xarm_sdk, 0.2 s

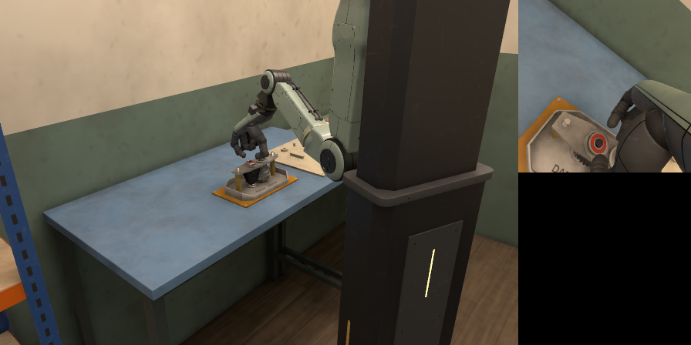R 491 70 96, -15 -6 -99, 91 39 -16, 28, tips 22 23 129, 22 89 130, 8 53 90, -13 48 80. Base. Camera -642 552 593, 83 -37 -40, -42 -91 -2
arm.set_servo_cartesian([490.9, 69.6, 96.5, -170.6, -0.5, 113.4])
arm.set_gripper_position(208)
arm.move_thumb(22.1, 23.5, 128.7)
arm.move_index(22.0, 88.8, 130.0)
arm.move_middle(8.2, 52.8, 89.7)
arm.move_ring(-13.3, 48.5, 79.7)
base.move(0.0, 0.0, 0.0)

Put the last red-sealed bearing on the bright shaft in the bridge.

arm.set_servo_cartesian([497.0, 54.3, 116.0, -170.6, -0.3, 112.1])
arm.move_thumb(22.2, 23.3, 128.7)
arm.move_index(21.9, 88.2, 130.0)
arm.move_middle(8.2, 52.8, 89.9)
arm.move_ring(-13.3, 48.5, 79.8)
base.move(0.1, 0.0, 0.0)
